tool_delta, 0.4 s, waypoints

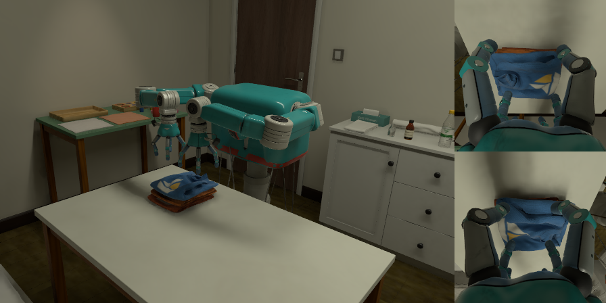R -216 490 1358, -1 100 -1, 100 1 7, 80, tips 0 -47 123, 47 0 123, 0 47 123, -47 0 123. L -90 487 1240, 0 100 0, 7 0 -100, 101, tips 0 57 126, 66 0 123, 0 -57 125, -65 0 123. Base. Camera 655, 1 33 94, 100 -3 0

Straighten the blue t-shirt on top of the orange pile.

R500500500500500500499t500499500i500500500m500500501r500500501 L500500500500500500525t500517497i531500485m500484498r470500486 B500500500
